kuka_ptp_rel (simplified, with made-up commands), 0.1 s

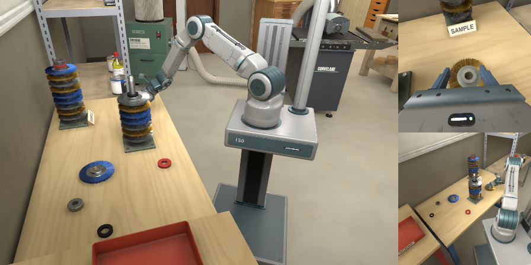R joints 117 60 6 88 98 31 42, -97 -676 77, 30 -70 -64, -92 -39 -1, 70. Torso joints 509. Base. Camera 1102 27 730, -82 -23 -52, -28 96 1

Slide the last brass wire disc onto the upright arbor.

PTP_REL {A1 -0.08, A2 0.58, A3 -0.11, A4 -0.73, A5 -0.02, A6 -0.14, A7 0.25}
